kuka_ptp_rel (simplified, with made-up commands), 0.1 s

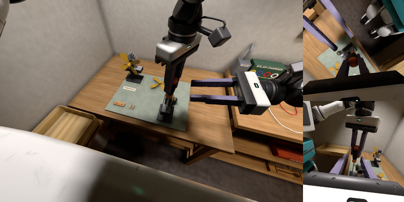R joints 50 60 -53 112 -41 50 -68, 409 -55 294, -1 97 -23, 100 1 0, 56. L joints 119 15 -104 94 -63 83 -46, 421 22 277, 0 0 -100, -87 49 0, 28. Torso joints 393. Base. Head 15 53. Camera 141 19 554, 58 16 -80, 26 -97 0

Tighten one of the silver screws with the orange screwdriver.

L: GRIP(18.9)
